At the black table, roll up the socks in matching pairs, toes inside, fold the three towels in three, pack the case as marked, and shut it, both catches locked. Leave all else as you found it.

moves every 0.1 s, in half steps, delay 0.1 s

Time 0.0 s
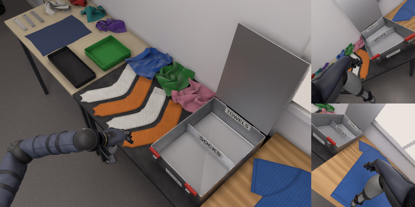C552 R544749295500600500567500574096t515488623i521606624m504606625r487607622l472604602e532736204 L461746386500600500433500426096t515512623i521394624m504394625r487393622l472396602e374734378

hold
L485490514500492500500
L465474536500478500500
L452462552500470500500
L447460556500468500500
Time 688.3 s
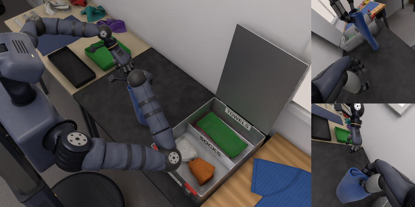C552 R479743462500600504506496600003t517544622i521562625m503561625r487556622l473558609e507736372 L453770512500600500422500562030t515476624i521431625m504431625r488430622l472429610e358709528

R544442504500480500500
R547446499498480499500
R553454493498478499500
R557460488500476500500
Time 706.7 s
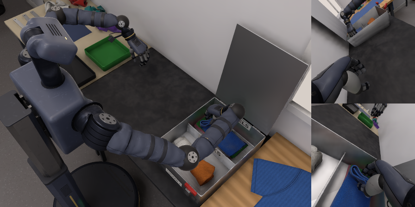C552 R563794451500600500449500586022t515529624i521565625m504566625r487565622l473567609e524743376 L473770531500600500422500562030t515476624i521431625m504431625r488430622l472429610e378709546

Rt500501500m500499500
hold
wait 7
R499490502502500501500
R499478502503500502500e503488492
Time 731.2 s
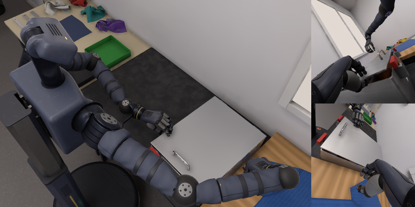C552 R586761363509600496460507591024t515527624i521567625m504566625r487567622l473569609e518717335 L507777424565565461441576528011t516466624i521440625m504439625r488442622l472440609e416754515

L492502511t499500500i500499500
L490500510
L489498509t500498500i500501500
L489498509i500501500
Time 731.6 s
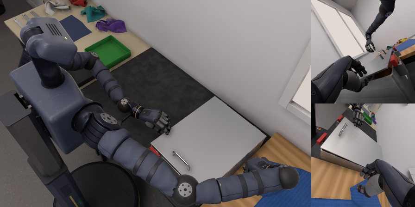C552 R586761363509600496460507591024t515527624i521567625m504566625r487567622l473569609e518717335 L505777426565565461440575528011t515465623i521439625m504439624r488443621l472440609e414754517

Lt500504501i500499501m500499501r500495500l500495500
Lt500505501
hold
Lt500501500
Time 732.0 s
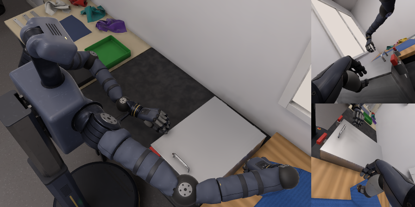C552 R586760363509600496460507591024t515527624i521567625m504566625r487567622l473569609e518717335 L504777427565566461440575528014t515468624i521438626m504438625r488439621l472436609e413754518

R496500499 L498498499500502500500
R473502493503500500500 L491492496503512502500
R450502485506500502500 L484486491508524506500
R438500481506498502500 L479480488511530505500
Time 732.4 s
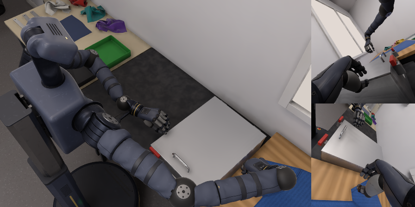C552 R582761362509600497460506591024t515527624i521567625m504566625r487567622l473569609e516715332 L503776426561567458441574532015t515468624i521438626m504438625r488438621l472435609e413752519

R435500484508498503500e454390454 L479480488509532504500
R436502487508500503500 L480482491508532506500
R437504485508502503500 L481482492510530507500
R438504481507502505500 L481482489510530507500
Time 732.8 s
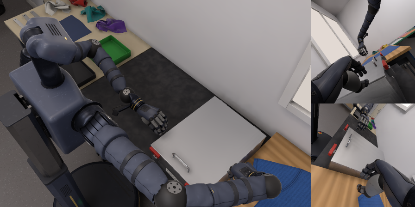C552 R569761359507600502459501591024t515527624i521567625m504566625r487567622l473569609e507695322 L498773423548572451448569550015t515468624i521438626m504438625r488438621l472435609e418740524

R436504480507500505500e460458480 L481482482510528507500
R426506480505500503500e452472471 L480482462513514509500
R415510482e437478464 L477484442515498513500
R409512483e430484461 L475486431519488515500
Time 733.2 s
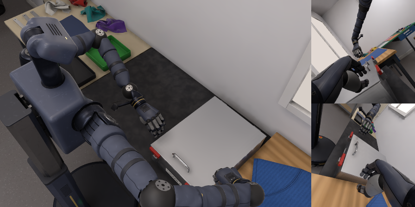C552 R554763355505600505460497592024t515527624i521567625m504566625r487567622l473569609e498684317 L494769417536579451452561563015t515468624i521438626m504438625r488438621l472435609e427725524

R409514483e427490464 L475490431519486515500e579386421
R409512483e425492467 L475490434520488514500e565414416
R415510485e431494474 L478490441520488514500e550438421
R447504492 L485492463513492509500
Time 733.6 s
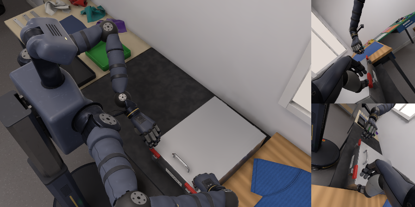C552 R535766351505600506460497592024t515527624i521567625m504566625r487567622l473569609e482681309 L488767403531589465440546565015t515468624i521438626m504438625r488438621l472435609e443703510

R481502499
hold
hold
hold
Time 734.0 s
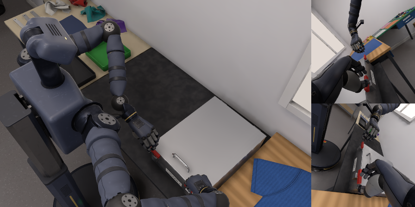C552 R531766351505600506460497592024t515527624i521567625m504566625r487567622l473569609e477680307 L487767400529591470437542565015t515468624i521438626m504438625r488438621l472435609e447698503

hold
R498500496 L497498498
R500500497 L498498499
hold
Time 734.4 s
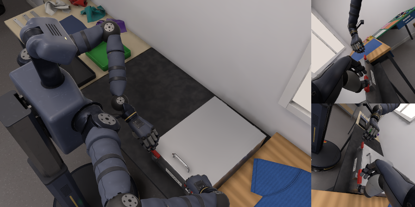C552 R530766350505600506460497592024t515527624i521567625m504566625r487567622l473569609e477680307 L487767400529591470437542565015t515468624i521438626m504438625r488438621l472435609e447698503

hold
Lt504499500i500495501m500499500
Lt526488497i501474501m499488504r499494502l500499500
Lt545470485i503447492m499456504r498479504l497490501
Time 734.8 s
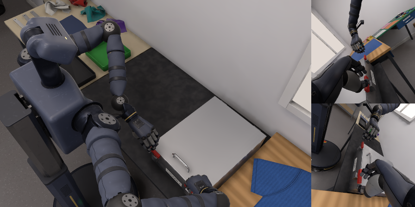C552 R531766351505600506460497592024t515527624i521567625m504566625r487567622l473569609e477680307 L487767400529591470437542565016t519467624i521434626m504437626r488438621l472435609e447698503

Lt544454469i504437479m500429490r496441494l492473498
Lt520447459i504451474m501434479r496432480l489457486
Lt496457465i502474481m501455473r498449475l491461481
Lt488475480i501489490r499479485l495473482
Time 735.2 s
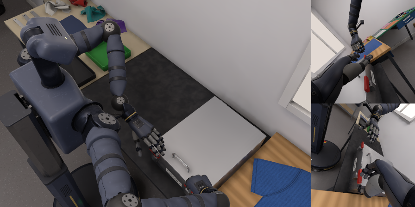C552 R531766351505600506460497592024t515527624i521567625m504566625r487567622l473569609e477680307 L487767400529591470437542565035t570413587i526365605m504360615r483371612l462399602e447698503

Lt491492495i499499500m500493493
Lt498506505i494522518m499521515r500508507l499497497
Lt495521512i491555529m499569521r502545519l502517510
Lt485534511i492579521m501598488r506587499l511559511
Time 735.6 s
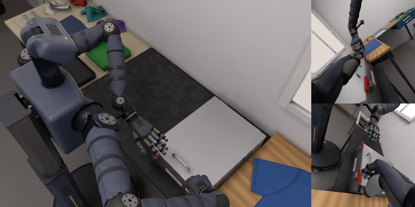C552 R531766351505600506460497592024t515527624i521567625m504566625r487567622l473569609e477680307 L487767400529591470437542565019t558402580i522373613m504363615r483366608l459382590e447698503

Lt472542502i498567506m503576457r507583460l517576481
Lt472536494i501537497m502535453r504548450l514555459
Lt480524493i501513497m501508476l509519467
Lt490511497i500505499l503502488
